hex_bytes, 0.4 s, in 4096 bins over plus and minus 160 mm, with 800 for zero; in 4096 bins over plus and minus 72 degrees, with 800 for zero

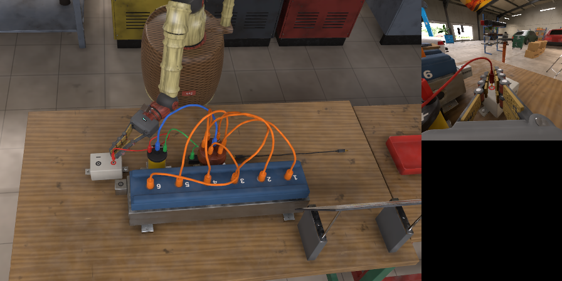R -183 1334 976, -59 13 -80, -81 -4 59, 11. Base. Camera 2262, 9 78 62, 99 -11 0

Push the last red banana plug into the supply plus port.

7AF7FF830800800800FFC800800800
